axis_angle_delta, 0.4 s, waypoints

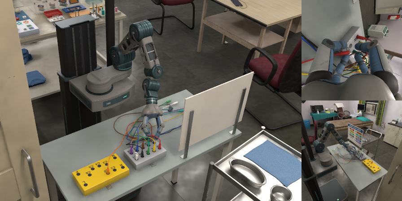R 523 16 67, 63 -43 -64, -2 -84 54, 37, tips 0 -31 158, 25 0 157, 0 25 157, -23 0 157. Base. Camera 1520 -892 1289, -60 53 -60, 63 77 5

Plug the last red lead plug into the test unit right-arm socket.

position: -0.4 0.3 -0.1; rotation: 0.93 -0.36 0.03 0.1; gripper: 2.6; thumb: 0.0 0.8 -0.3; index: -0.6 0.0 -0.2; middle: 0.0 -0.5 -0.2; ring: 0.4 0.0 -0.1
base: 0.0 0.0 0.0
